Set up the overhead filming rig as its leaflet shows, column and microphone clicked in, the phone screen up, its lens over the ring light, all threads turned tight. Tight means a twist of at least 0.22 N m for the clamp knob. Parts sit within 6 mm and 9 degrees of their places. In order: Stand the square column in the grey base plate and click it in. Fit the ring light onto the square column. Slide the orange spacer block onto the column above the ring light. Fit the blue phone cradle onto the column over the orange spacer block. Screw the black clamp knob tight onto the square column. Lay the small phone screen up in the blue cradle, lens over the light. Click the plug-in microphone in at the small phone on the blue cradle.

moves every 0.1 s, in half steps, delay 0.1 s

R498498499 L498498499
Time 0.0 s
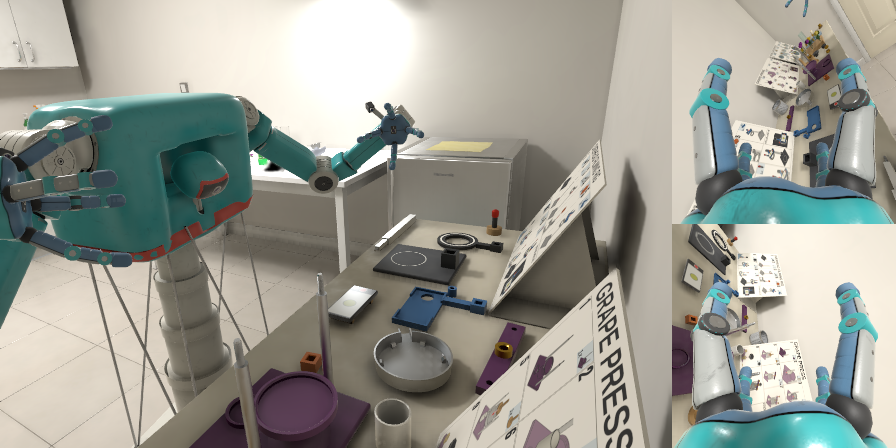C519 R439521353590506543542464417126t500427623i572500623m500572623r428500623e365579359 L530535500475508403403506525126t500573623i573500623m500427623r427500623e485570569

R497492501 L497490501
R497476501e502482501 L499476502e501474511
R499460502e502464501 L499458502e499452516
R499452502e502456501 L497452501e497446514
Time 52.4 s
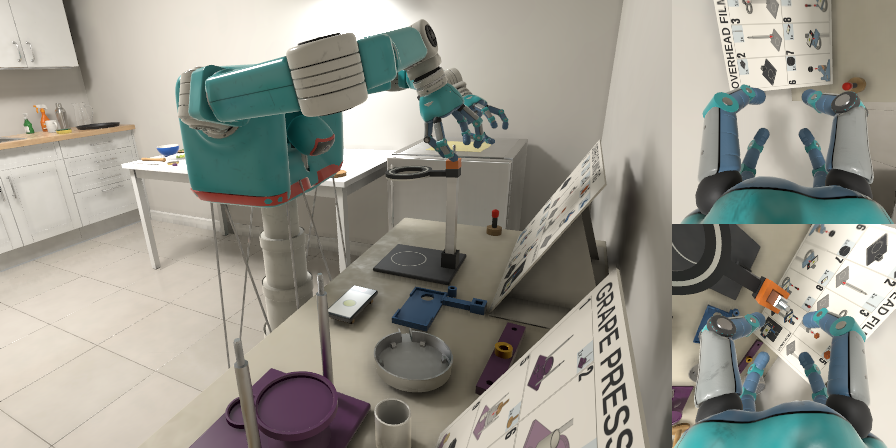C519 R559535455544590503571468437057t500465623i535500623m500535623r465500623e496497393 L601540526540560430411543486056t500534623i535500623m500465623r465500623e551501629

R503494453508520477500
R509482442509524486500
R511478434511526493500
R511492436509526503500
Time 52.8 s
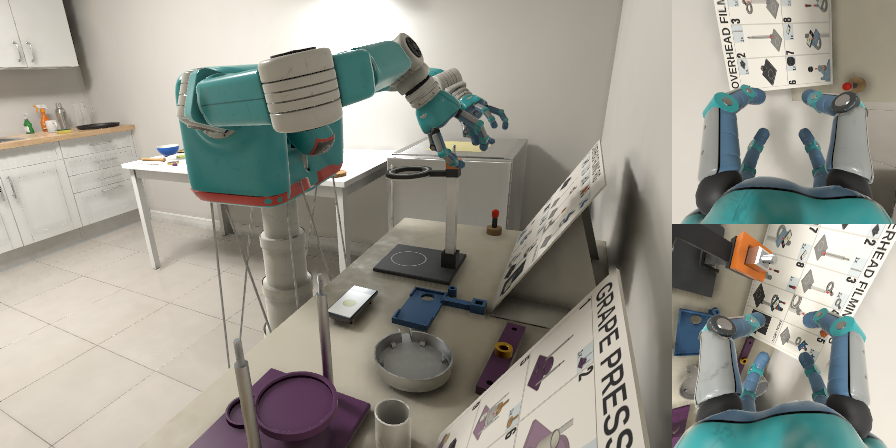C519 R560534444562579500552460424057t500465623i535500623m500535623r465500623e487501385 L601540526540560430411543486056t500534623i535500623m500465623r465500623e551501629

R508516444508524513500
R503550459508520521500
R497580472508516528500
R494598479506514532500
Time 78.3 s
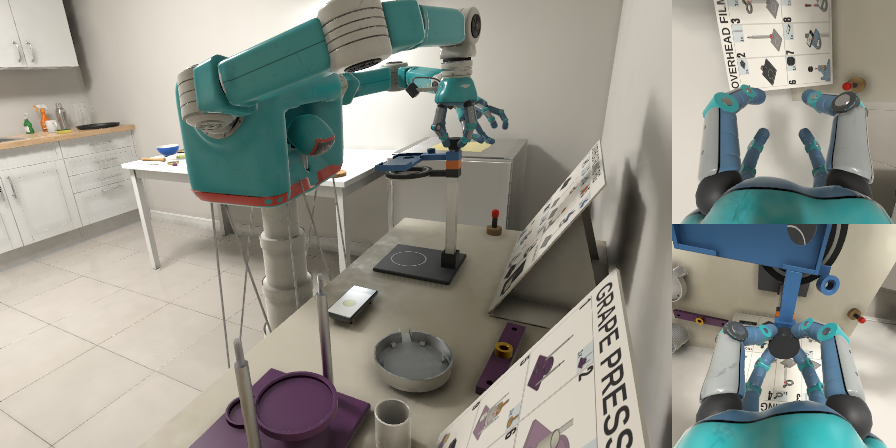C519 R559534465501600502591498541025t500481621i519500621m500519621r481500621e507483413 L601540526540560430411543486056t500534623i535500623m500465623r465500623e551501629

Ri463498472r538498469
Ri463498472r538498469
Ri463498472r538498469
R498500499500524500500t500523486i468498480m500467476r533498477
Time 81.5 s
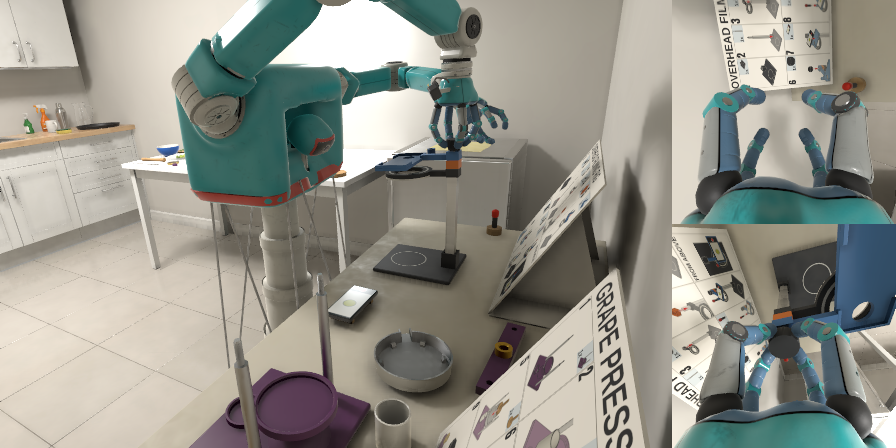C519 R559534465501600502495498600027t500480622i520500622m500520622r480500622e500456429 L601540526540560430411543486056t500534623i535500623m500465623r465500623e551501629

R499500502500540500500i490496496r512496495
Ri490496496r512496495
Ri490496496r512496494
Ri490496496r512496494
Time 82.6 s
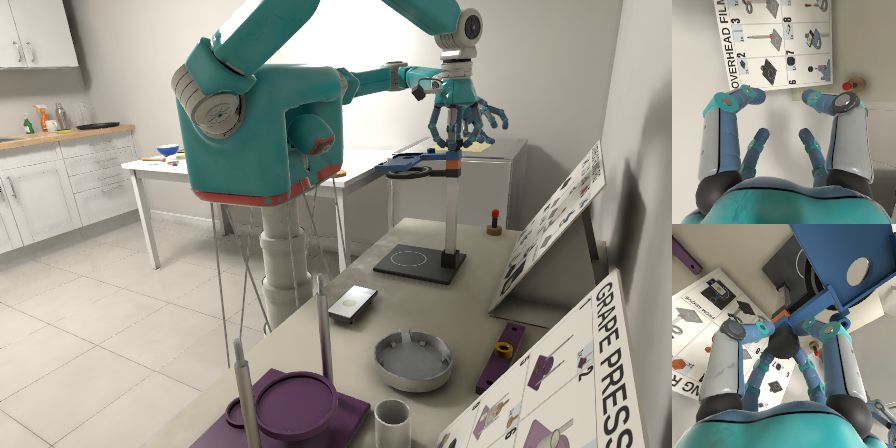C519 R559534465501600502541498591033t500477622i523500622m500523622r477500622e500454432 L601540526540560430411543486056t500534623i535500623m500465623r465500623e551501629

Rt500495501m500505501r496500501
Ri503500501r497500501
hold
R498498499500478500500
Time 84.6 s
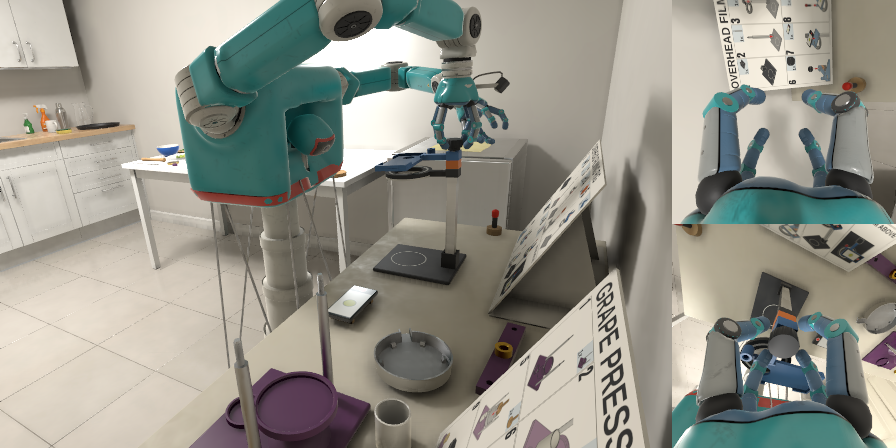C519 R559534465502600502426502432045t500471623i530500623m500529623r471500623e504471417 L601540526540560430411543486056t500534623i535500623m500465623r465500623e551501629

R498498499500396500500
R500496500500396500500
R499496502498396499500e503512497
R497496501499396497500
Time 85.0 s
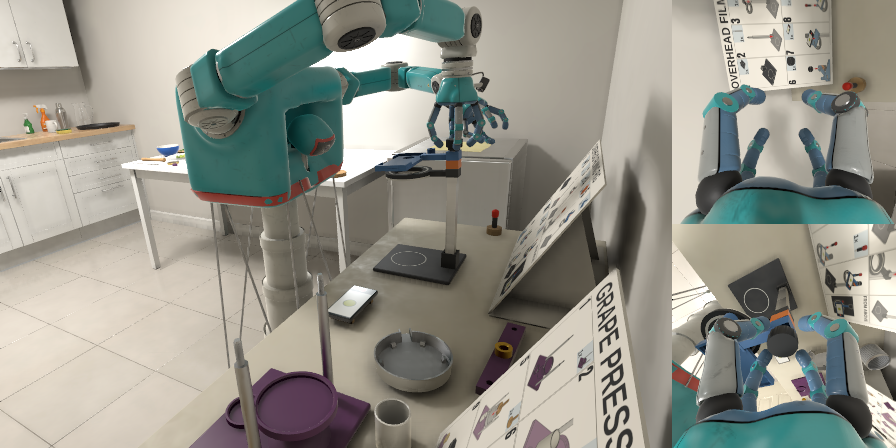C519 R559533464501600502495502400045t500471623i530500623m500529623r471500623e505475415 L601540526540560430411543486056t500534623i535500623m500465623r465500623e551501629

R497496501500396500500
R498496499500398500500
R500498500498396499500
R497496501498398499500
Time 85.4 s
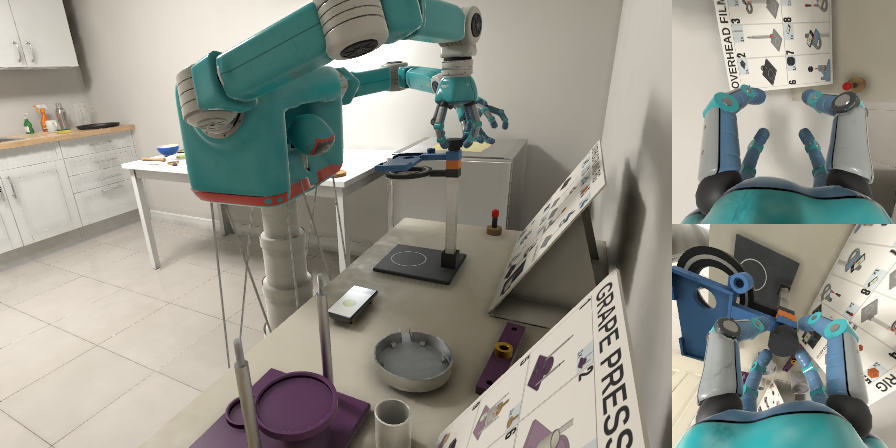C519 R559533465501600502567501426045t500471623i530500623m500529623r471500623e506478414 L601540526540560430411543486056t500534623i535500623m500465623r465500623e551501629

R497496501500398500500
R497496501500396500500t500508500i491500500m500492500r508500500
R497496501498396499500t500504500i496500499m500497500r503500499e501508498
R497496501498420499500t500505498i492500497m500493498r508500497
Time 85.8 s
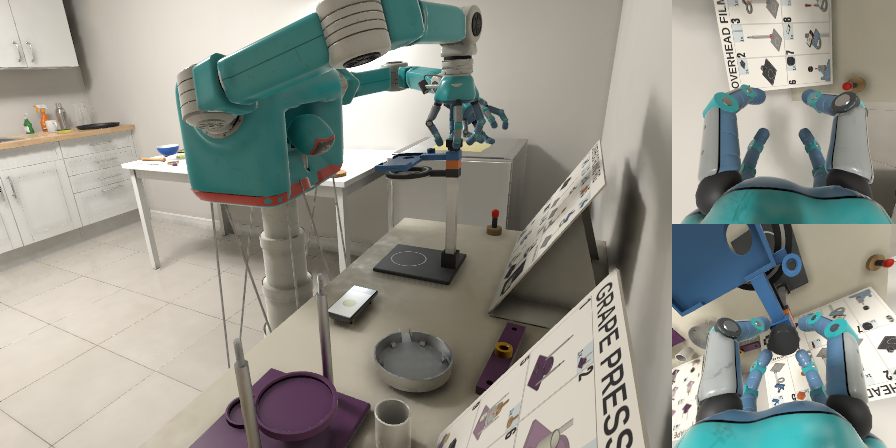C519 R559533465501600502600499494043t500472623i529500623m500528623r472500623e507482413 L601540526540560430411543486056t500534623i535500623m500465623r465500623e551501629

R499496502500460500500t500505500i494500500m500495500r505500500
Ri496500501r503500501
Rt500503501i503500501r497500501
Rt500501499i497500498m500497499r503500499
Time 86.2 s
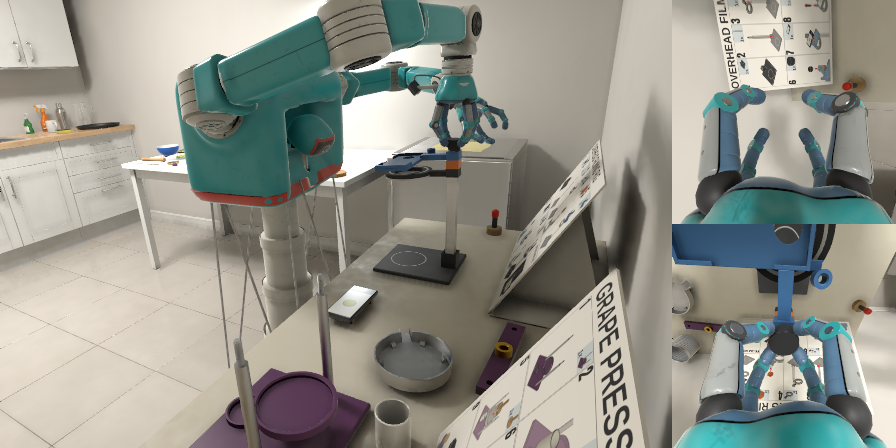C519 R559533465501600502595499530031t500478623i522500623m500523623r477500623e507483413 L601540526540560430411543486056t500534623i535500623m500465623r465500623e551501629

Rt500505497i491500495m500492496r509500496
Rt500509495i485500494m500486493r514500494
Ri487500495m500487494
R498498499501524498500r511500495
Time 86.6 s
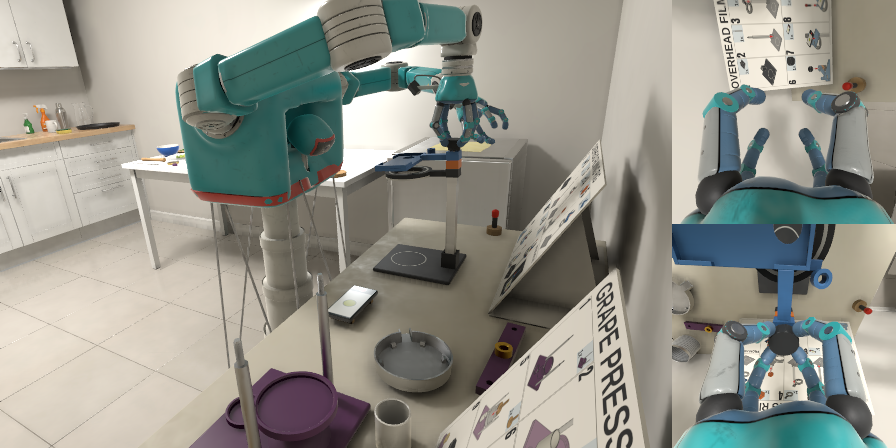C519 R559533465501600502595499530029t500478622i521500622m500521622r479500622e507483413 L601540526540560430411543486056t500534623i535500623m500465623r465500623e551501629

R498498499500568500500
R498498499500600500500
R499498502500610500500
R498498499502610501500e495480503
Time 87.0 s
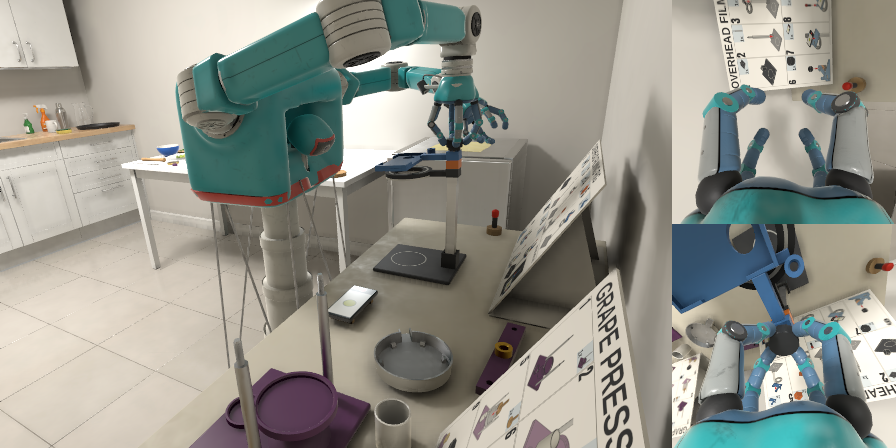C519 R559533465501600502597499477029t500479622i521500622m500521622r479500622e507481414 L601540526540560430411543486056t500534623i535500623m500465623r465500623e551501629

R498498499502610501500
R498498499500610500500
R500498500500610500500
R499498502502610501500
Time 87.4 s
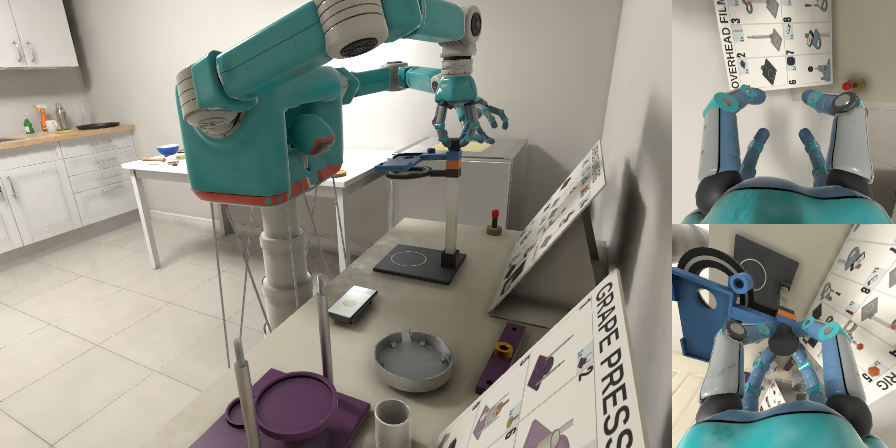C519 R559533465501600502549501413029t500479622i521500622m500521622r479500622e506477414 L601540526540560430411543486056t500534623i535500623m500465623r465500623e551501629

R498498499502610501500
R498498499500610500500e495478509
R499498502500608500500
R499498502500608500500
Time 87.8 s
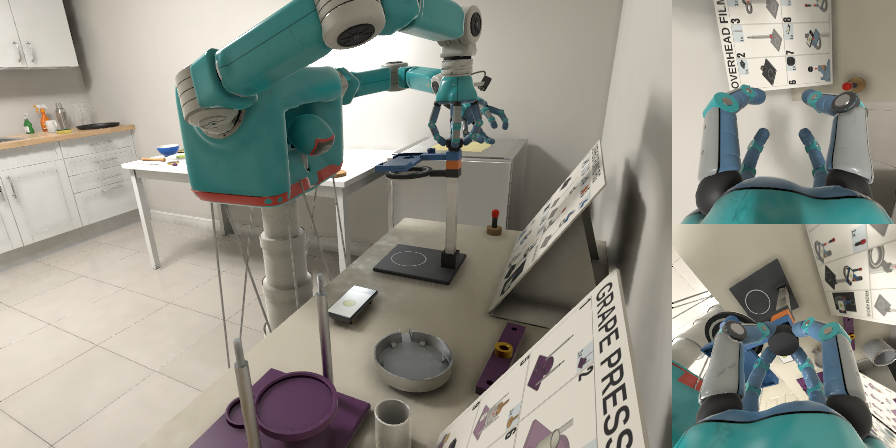C519 R559533465501600502470502405029t500478622i521500622m500521622r479500622e505474416 L601540526540560430411543486056t500534623i535500623m500465623r465500623e551501629

R498498499502610501500
R500498500502612501500
R499498502500610500500e493474515
R499498502500610500500
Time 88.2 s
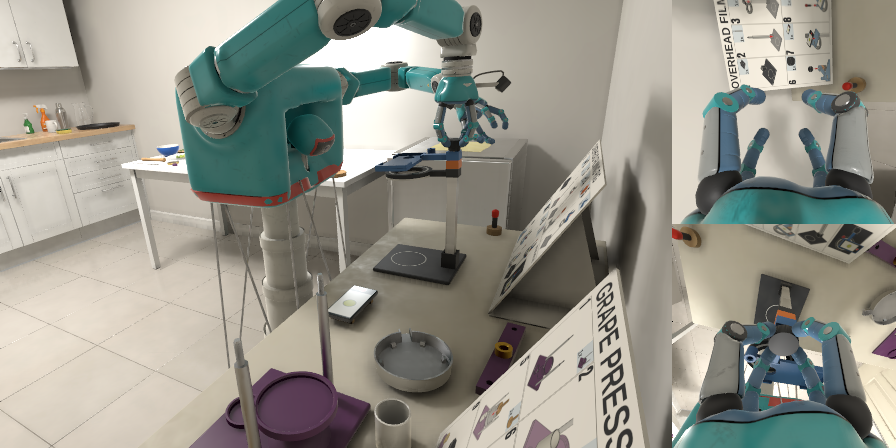C519 R559533465501600502410502457029t500479622i521500622m500521622r479500622e504470417 L601540526540560430411543486056t500534623i535500623m500465623r465500623e551501629

R500498500500610500500i489499496
R500498500502608501500
R499498502502610501500
R499498502500610500500e491474520
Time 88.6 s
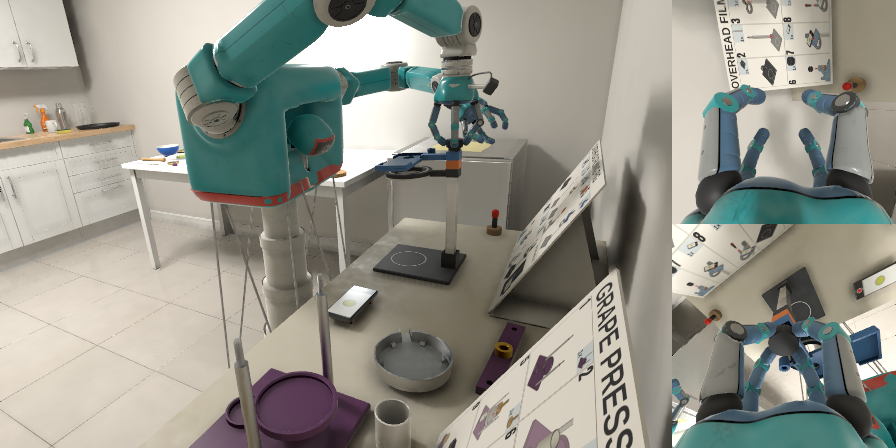C519 R559533465501600502407500537029t500479622i521500622m500521622r479500622e503465421 L601540526540560430411543486056t500534623i535500623m500465623r465500623e551501629

R500498500500610500500
R499498502502608501500
R500498500502608501500
R498498499500610500500
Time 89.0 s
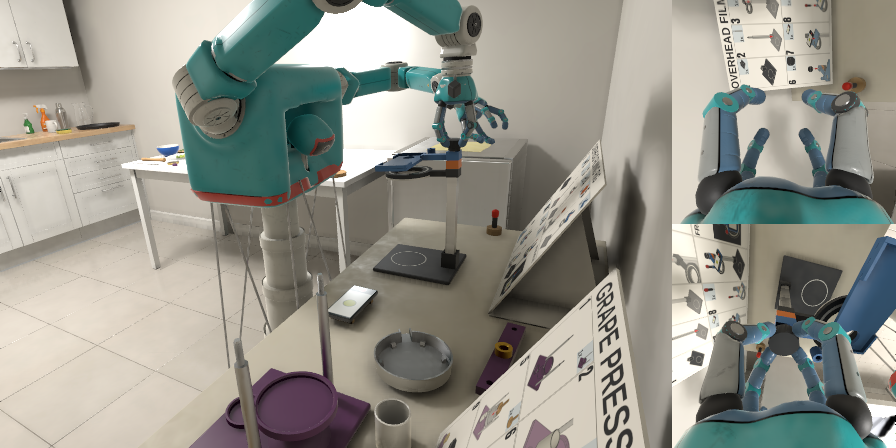C519 R559533465501600502464499593029t500479622i521500622m500521622r479500622e501460425 L601540526540560430411543486056t500534623i535500623m500465623r465500623e551501629

R499498502500610500500t500509496m500487494r510499496
R499498502502612501500e491474533
R497498501502610501500
R497498501500584500500
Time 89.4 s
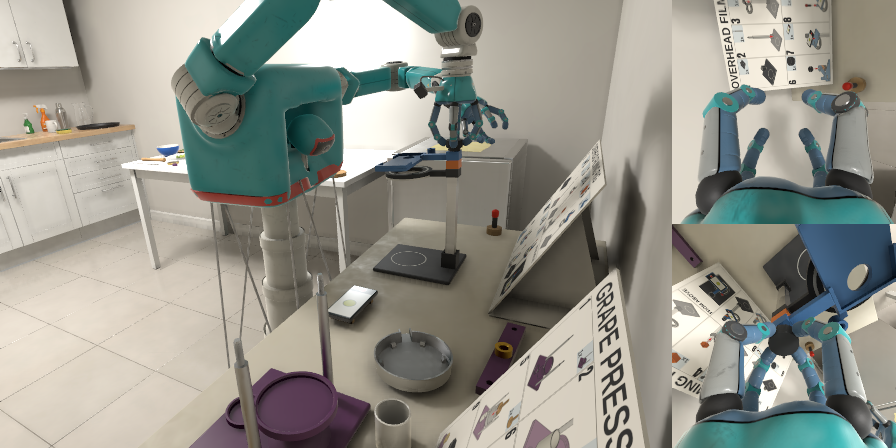C519 R559533465501600502545498589029t500479622i521500622m500521622r479500622e499454431 L601540526540560430411543486056t500534623i535500623m500465623r465500623e551501629

R499498502500540500500
hold
hold
hold
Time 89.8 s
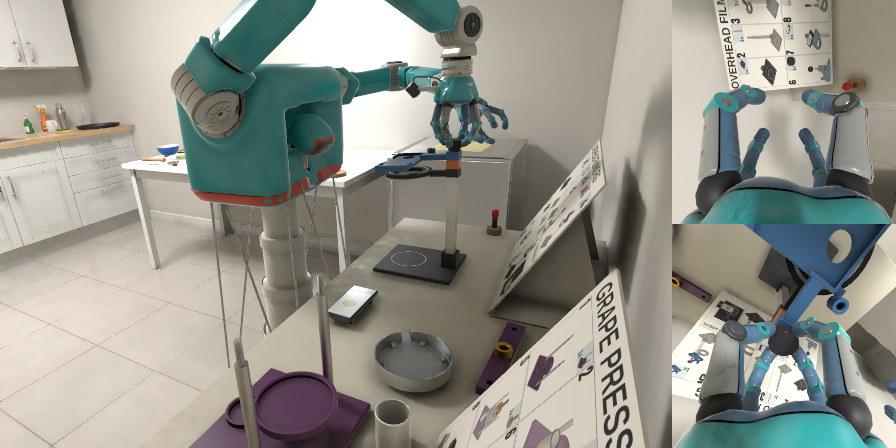C519 R559533465501600502568498574029t500479622i521500622m500521622r479500622e499452434 L601540526540560430411543486056t500534623i535500623m500465623r465500623e551501629

hold
Rt500507497i492499497m500490496r508499497
Rt500502499i497500499m500497499r503500499
Rt500499500i501500500m500501500r499500500
Rt500498500i502500500m500502500r498500500
Rt500497500i503500500m500503500r497500500
Rt500496500i504500500m500504500r496500500
Rt500495500i506500500m500505500r495500500
Rm500505501r496500501
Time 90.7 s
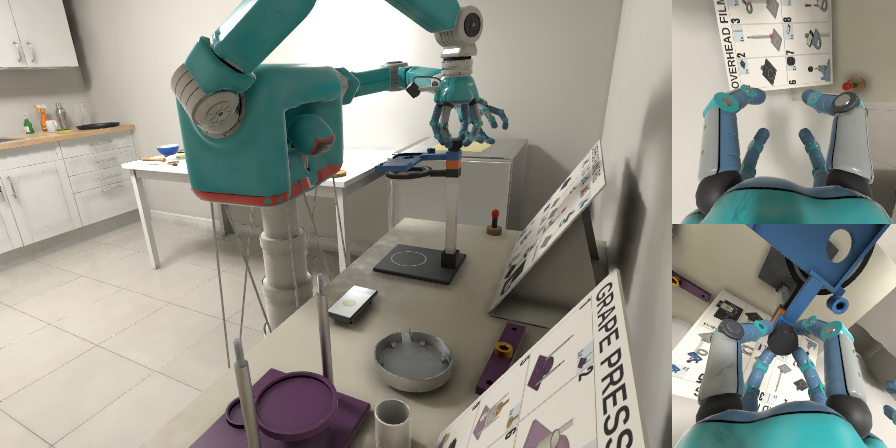C519 R559533465501600502567498574036t500475622i524500622m500524622r475500622e499452434 L601540526540560430411543486056t500534623i535500623m500465623r465500623e551501629

Rt500498501i504500501m500504501r497500501
Rt500499501r498500501
R498498499500494500500
R498498499500456500500m500501500r499500500
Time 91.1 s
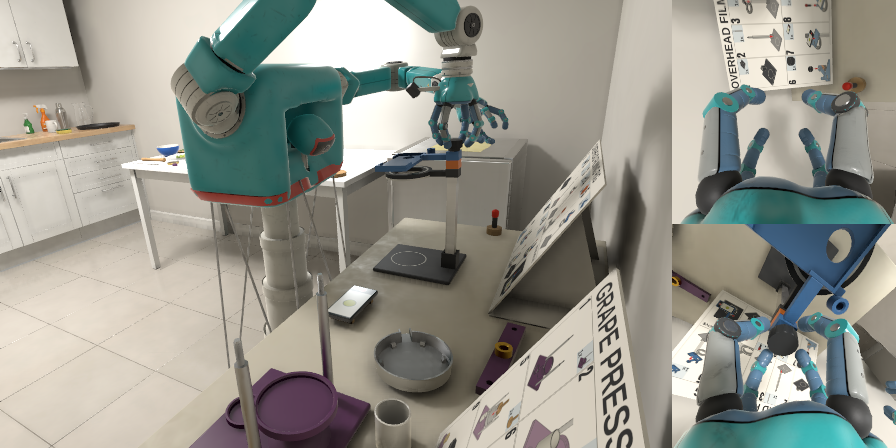C519 R559533465501600502567498574044t500471623i529500623m500528623r471500623e499452434 L601540526540560430411543486056t500534623i535500623m500465623r465500623e551501629

R498498499498414499500
R498496499499396497500
R498496499500394500500
R498498499498392499500
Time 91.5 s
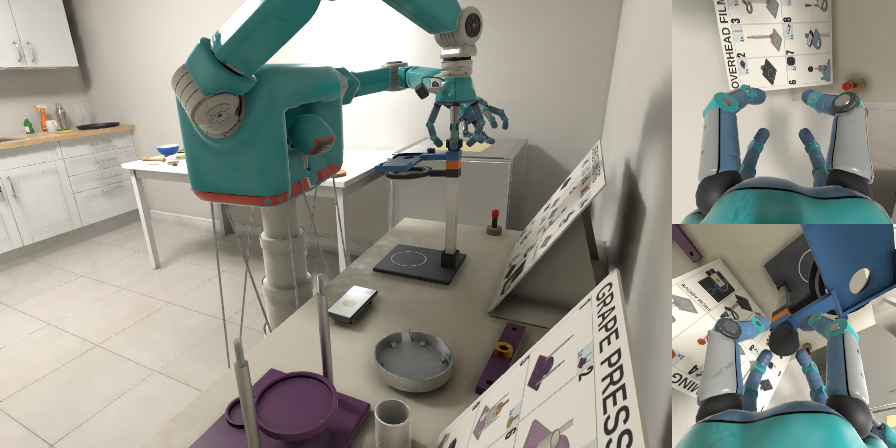C519 R559533465501600502521498598045t500471623i530500623m500529623r471500623e500455430 L601540526540560430411543486056t500534623i535500623m500465623r465500623e551501629

R500498500498392499500
R499498502498392499500
R497496501501390498500
R498496499500392500500
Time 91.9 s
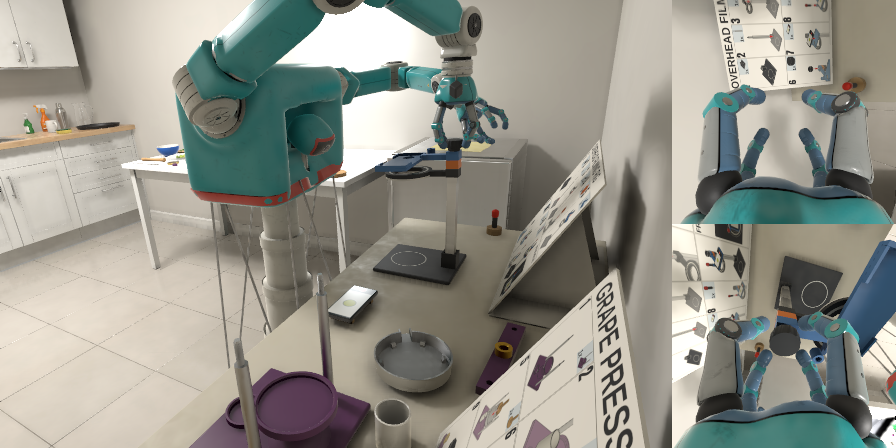C519 R559533465501600501443500582045t500471623i530500623m500529623r471500623e502461424 L601540526540560430411543486056t500534623i535500623m500465623r465500623e551501629

R498498499498392499500
R499498502498390499500
R497498501498392499500
R498498499501394498500e504516489
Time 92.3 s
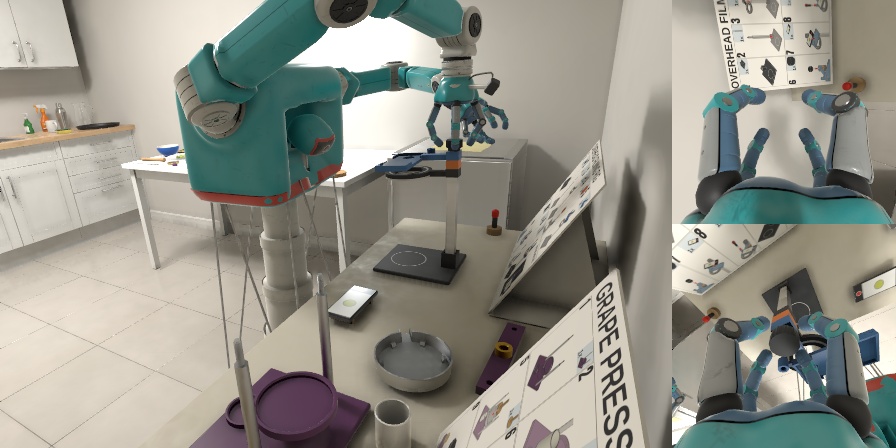C519 R559533465501600502401501514045t500471623i530500623m500529623r471500623e503466420 L601540526540560430411543486056t500534623i535500623m500465623r465500623e551501629

R498498499500392500500
R497496501498392499500
R497498501498392499500
R498498499500392500500
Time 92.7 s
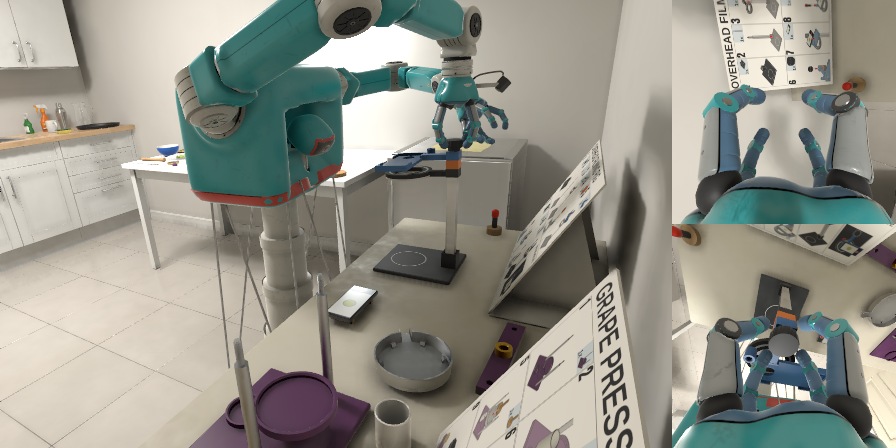C519 R559533465501600502421502438045t500471623i530500623m500529623r471500623e504470417 L601540526540560430411543486056t500534623i535500623m500465623r465500623e551501629

R498498499500390500500
R499496502501392498500
R497496501499392497500
R497498501498390499500
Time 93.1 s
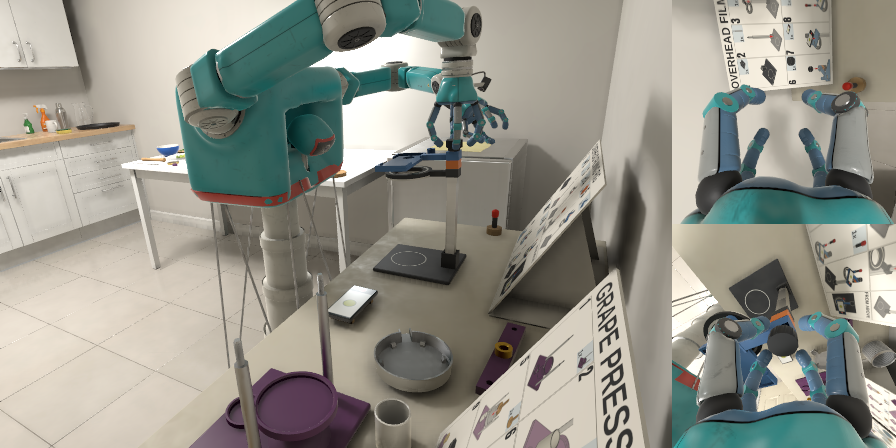C519 R559533465501600502491502400045t500471623i530500623m500529623r471500623e505475415 L601540526540560430411543486056t500534623i535500623m500465623r465500623e551501629

R497498501498392499500e504512499
R499498502500392500500
R498496499500390500500
R498498499498390499500
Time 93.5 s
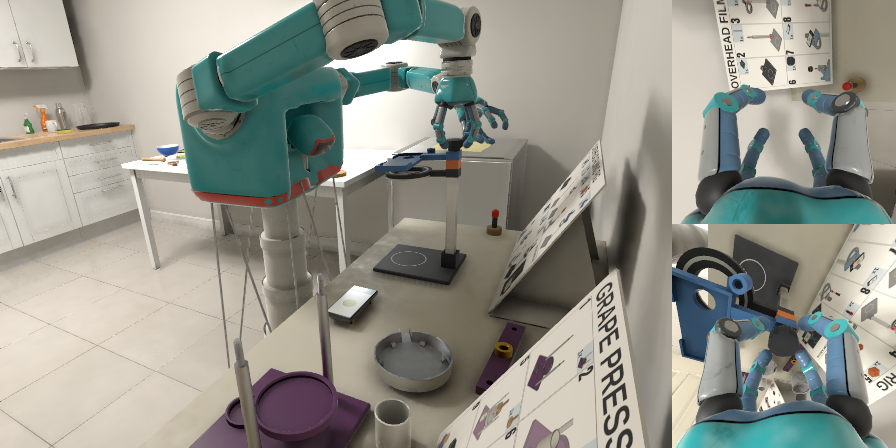C519 R559533465501600502566501425045t500471623i530500623m500529623r471500623e506478414 L601540526540560430411543486056t500534623i535500623m500465623r465500623e551501629

R498498499498392499500t500505500i495500500m500496500r504500500
R499496502498390499500t500512500i488500500m500488500r512500500
R499496502500398500500t500504499i494500499m500495499r505500499
R497498501500438500500t500503500i497500500m500498500r502500500
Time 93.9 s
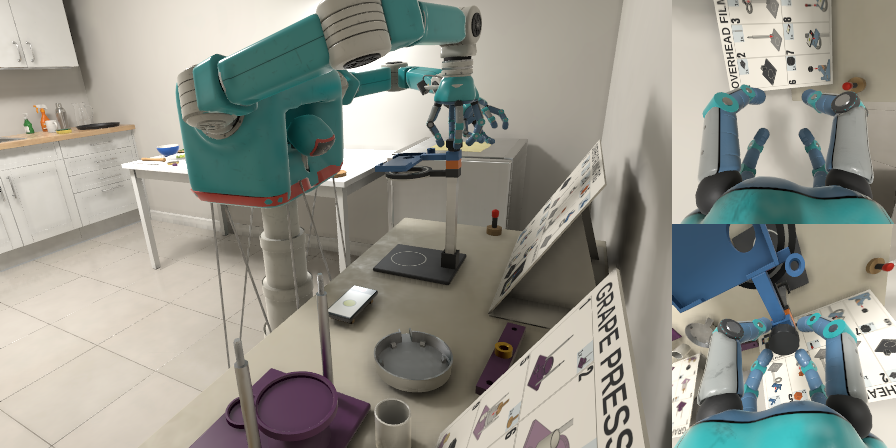C519 R559533465501600502600499498038t500475624i526500624m500526623r474500623e507482413 L601540526540560430411543486056t500534623i535500623m500465623r465500623e551501629

R498498499500478500500t500502500i497500500m500497500r501500500
Rt500507498i492500497m500493498r507500498
Rt500508497i489500496m500490497r510500497
Ri491500496m500492497r508500497
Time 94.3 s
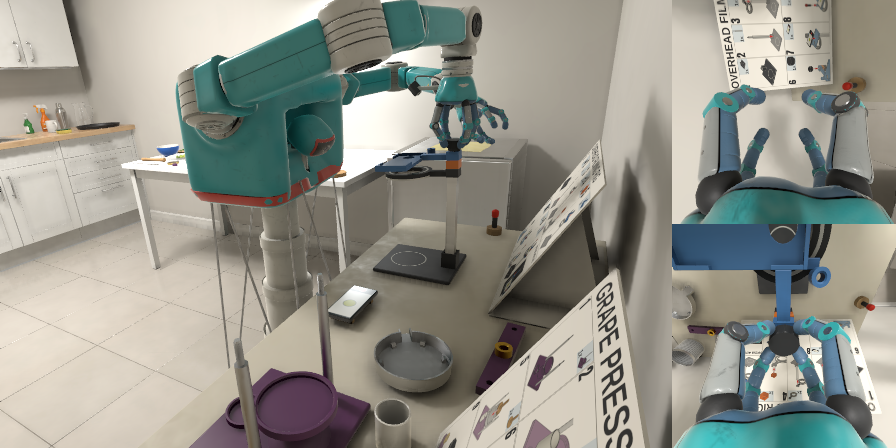C519 R559533465501600502597499526031t500478624i522500624m500522623r478500623e507484413 L601540526540560430411543486056t500534623i535500623m500465623r465500623e551501629

R497496501500508500500t500507497i490500496m500491496r508500497
R497496501500546500500t500508497i489500496m500490496r509500497e497488501
R500496500500586500500r510500496
R500496500500604500500m500490496
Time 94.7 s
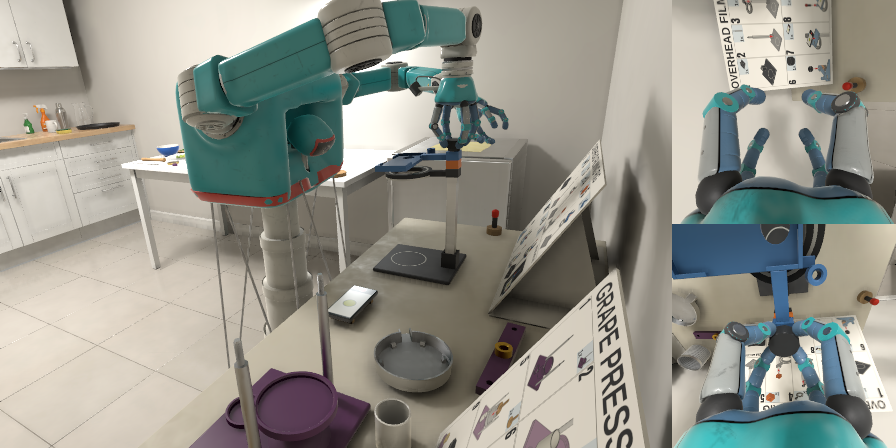C519 R559533465501600502599499511029t500479623i521500623m500521623r479500623e507483413 L601540526540560430411543486056t500534623i535500623m500465623r465500623e551501629

R498496499500608500500t500508497i489500496m500489496
R498496499500612500500i488500495r510500496
R499496502501612498500e494478504
R497496501501610498500t500509496m500489495r511500495
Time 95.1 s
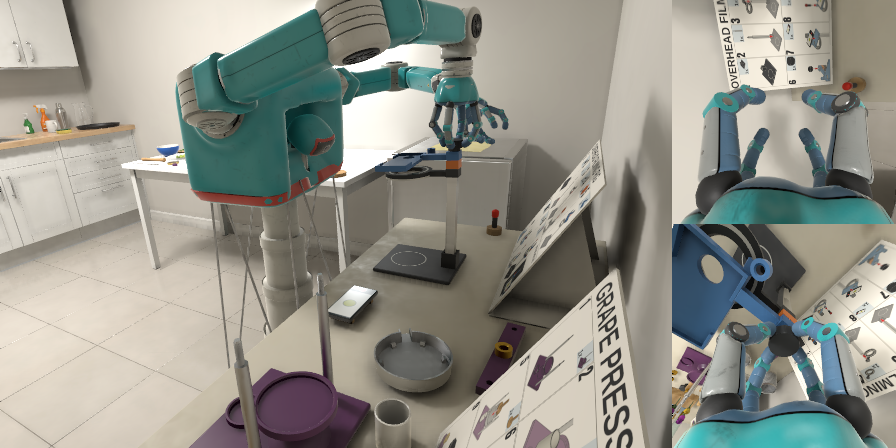C519 R559534465501600502577500436028t500479623i521500623m500521623r479500623e507480414 L601540526540560430411543486056t500534623i535500623m500465623r465500623e551501629

R498496499502610501500
R500496500502610501500i488500495m500488495
R500496500500610500500t500510496i487500494r512500495
R498496499500610500500i487500494m500487495r513500495e493476508
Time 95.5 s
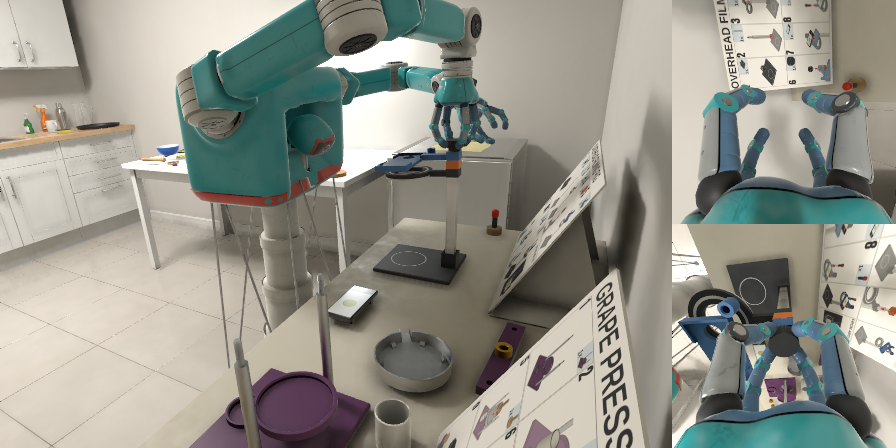C519 R559534465501600502506502400028t500479623i521500623m500520623r479500622e506476415 L601540526540560430411543486056t500534623i535500623m500465623r465500623e551501629

R500496500502610501500t500511495i486500493m500487494r514500494
R498494499502610501500i486500494
R497496501500610500500m500486494
R499496502500610500500
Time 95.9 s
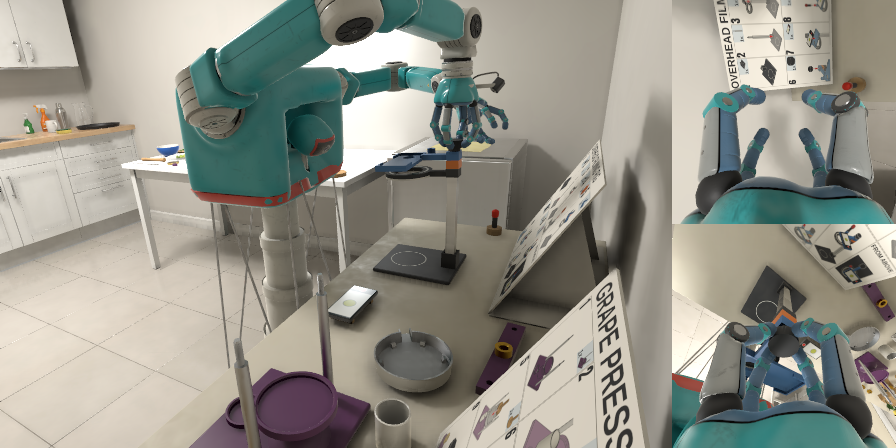C519 R559534465501600502431502428027t500480623i520500623m500520623r479500623e504472416 L601540526540560430411543486056t500534623i535500623m500465623r465500623e551501629

R499494502500610500500e493474515
R498494499500610500500
R500496500502610501500
R499496502502608501500
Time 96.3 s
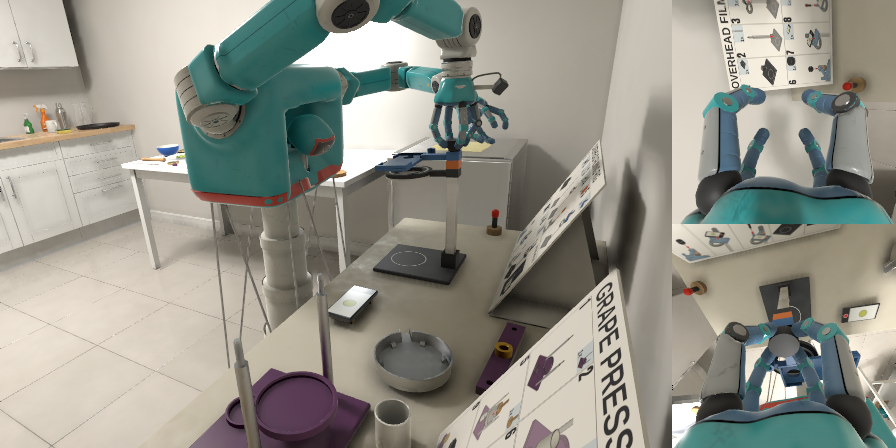C519 R559534465501600501400501502027t500480623i520500623m500521623r479500623e503467419 L601540526540560430411543486056t500534623i535500623m500465623r465500623e551501629

R497494501500610500500
R497496501500610500500e491472522
R499496502500610500500
R497494501502610501500
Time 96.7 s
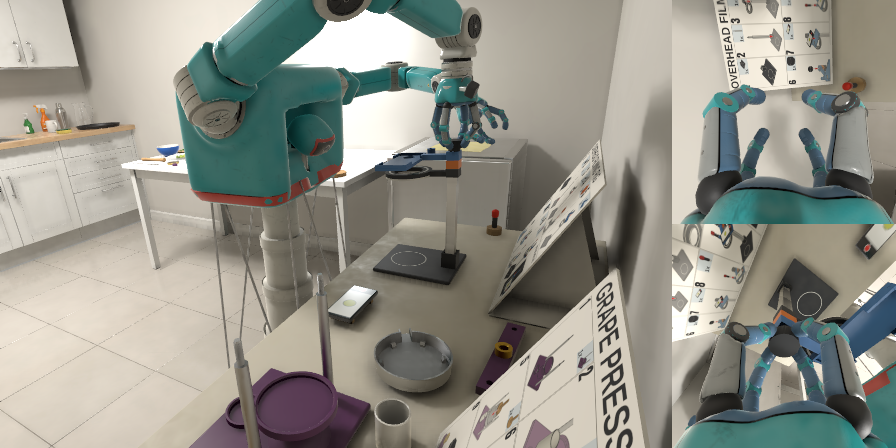C519 R559534465501600502433500575027t500480623i520500623m500521623r480500622e502462423 L601540526540560430411543486056t500534623i535500623m500465623r465500623e551501629

R497494501502610501500
R499496502502610501500
R499496502500608500500
R497496501500608500500
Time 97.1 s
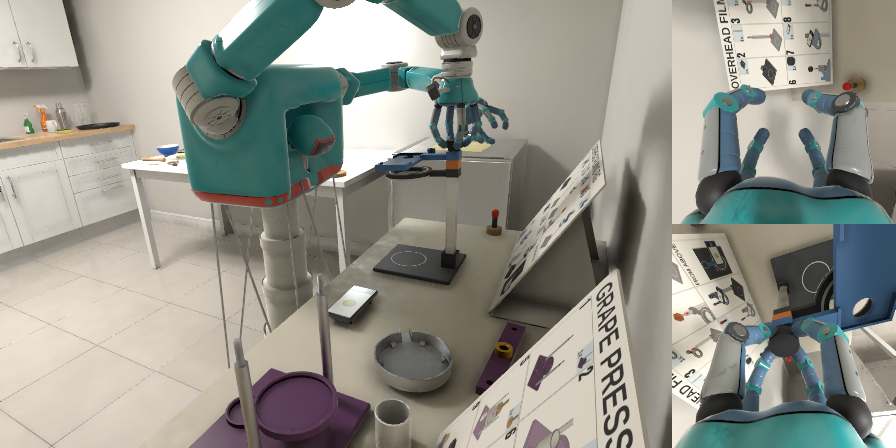C519 R559534465501600502510498600027t500480623i520500623m500521623r480500622e500457428 L601540526540560430411543486056t500534623i535500623m500465623r465500623e551501629

R499496502502602501500
R499494502502564501500
R499494502500524500500
hold
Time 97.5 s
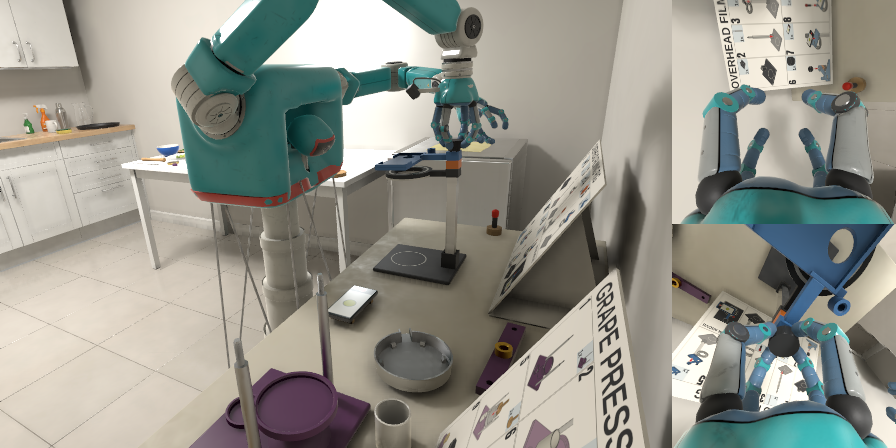C519 R559534465501600502570498572027t500480623i520500623m500520623r480500622e499453433 L601540526540560430411543486056t500534623i535500623m500465623r465500623e551501629

hold
Rt500508497i489500496m500490496r510500496
Rt500503499i496500499m500496499r504500499
Rt500499500i501500500m500501500r499500500
R497496501t500498500i502500500m500502500r498500500
Rt500497500i503500500m500503500r497500500
Rt500496499i504500499m500504499r496500499
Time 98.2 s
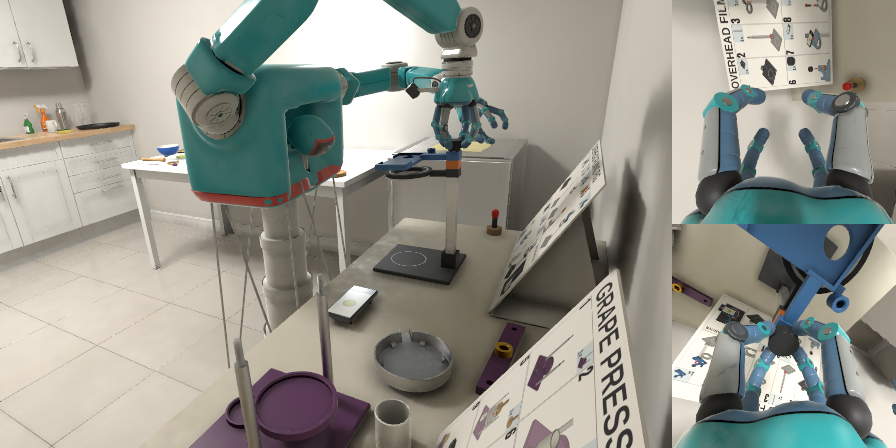C519 R559534465501600502571498570031t500477623i522500623m500522623r478500623e499453433 L601540526540560430411543486056t500534623i535500623m500465623r465500623e551501629

Rt500493500i506500500m500507500r493500500
Rt500495500i506500500r494500500
hold
hold
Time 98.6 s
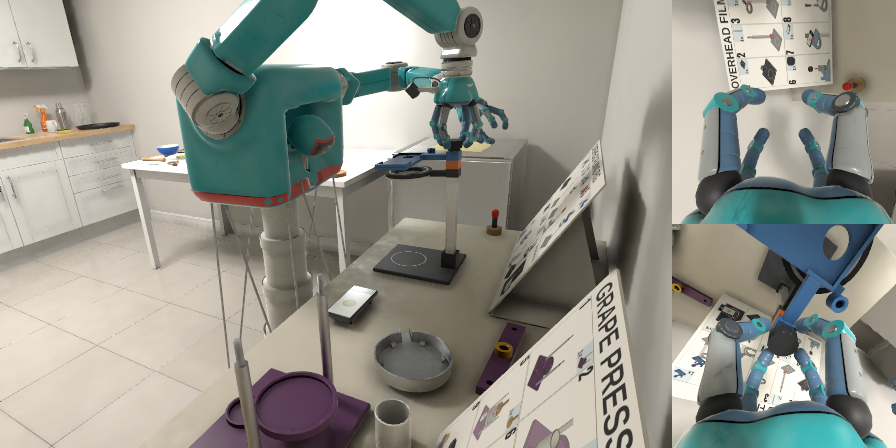C519 R559534465501600502571498570043t500471623i527500623m500527623r472500623e499453433 L601540526540560430411543486056t500534623i535500623m500465623r465500623e551501629

R498498499500492500500
R498498499500454500500
R500498500499414497500
R500498500499394497500
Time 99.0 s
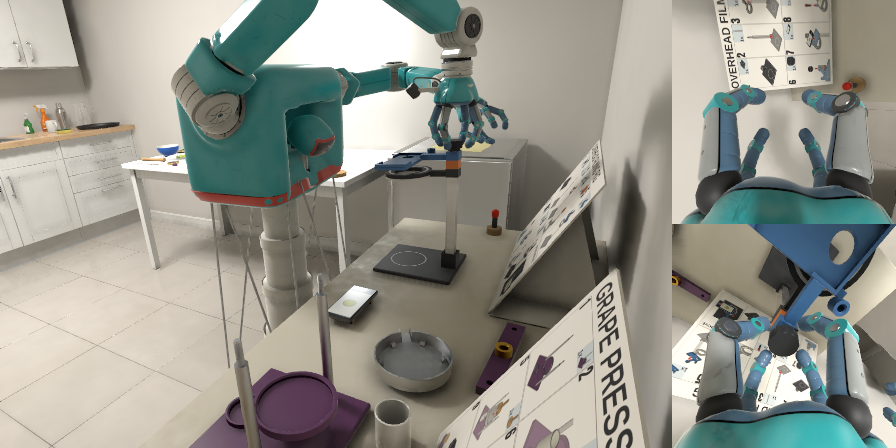C519 R559534465501600502561498580045t500471623i530500623m500529623r470500623e499454432 L601540526540560430411543486056t500534623i535500623m500465623r465500623e551501629

R497498501498390499500
R497496501498390499500
R497496501498390499500
R498498499498390499500e508520482
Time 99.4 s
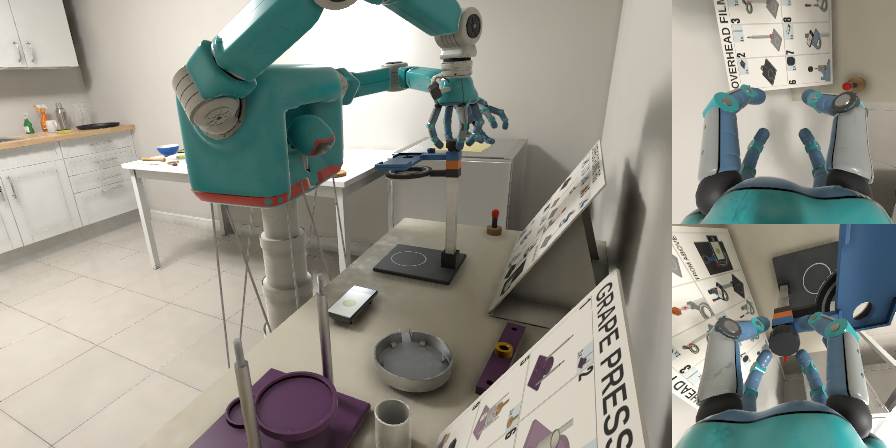C519 R559534465502600502484499599045t500471623i530500623m500529623r470500623e501459426 L601540526540560430411543486056t500534623i535500623m500465623r465500623e551501629

R498498499500392500500
R497498501500390500500
R498498499498390499500
R498498499498390499500
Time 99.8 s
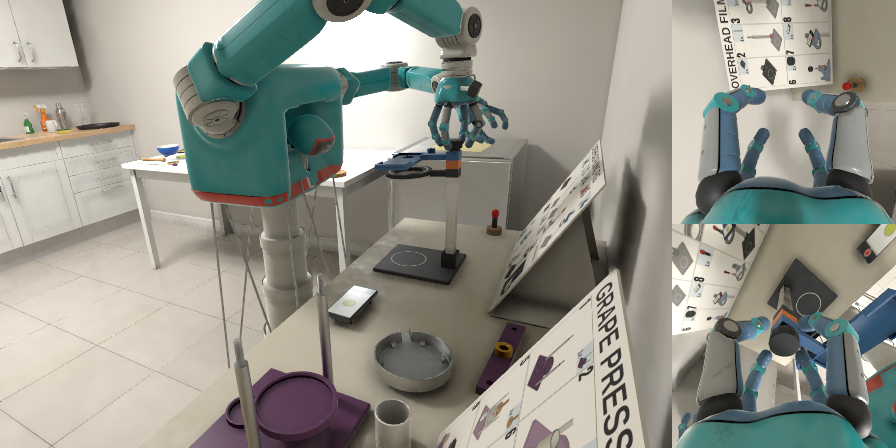C519 R559534465501600502416500555045t500471623i530500623m500529623r470500623e502464421 L601540526540560430411543486056t500534623i535500623m500465623r465500623e551501629

R497496501498390499500
R497496501498390499500
R497498501500390500500e504518489
R500498500500390500500
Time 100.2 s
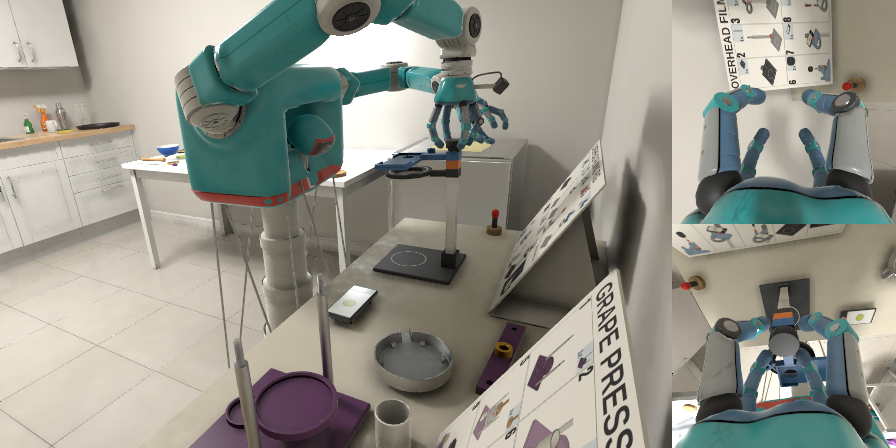C519 R559534465501600501403502476045t500471623i530500623m500529623r470500623e504469418 L601540526540560430411543486056t500534623i535500623m500465623r465500623e551501629

R500498500501390498500
R497498501501390498500
R498496499498390499500
R497498501498390499500
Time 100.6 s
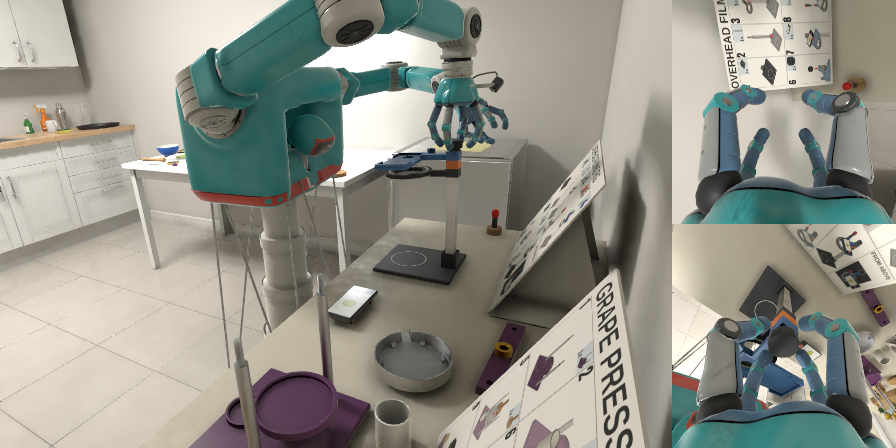C519 R559534465502600502452503412045t500471623i530500623m500529623r470500623e505473415 L601540526540560430411543486056t500534623i535500623m500465623r465500623e551501629

R497498501498390499500
R497498501498390499500e503512497
R497496501500390500500
R499496502500390500500
